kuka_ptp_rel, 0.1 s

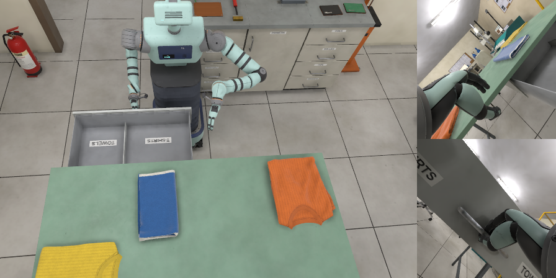R joints -36 10 -8 110 1 29 -9, 299 -267 666, 77 0 -64, 64 0 77, 0, tips 13 34 102, 17 40 104, 4 36 103. L joints 46 62 -37 131 42 -77 82, 534 169 899, 41 -10 -91, -88 22 -42, 44, tips 13 -11 104, 17 -68 105, 3 -68 105. Torso joints 172. Base. Camera 1387 -10 2289, -48 10 -87, 10 99 6

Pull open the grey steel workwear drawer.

L: GRIP(44.6)
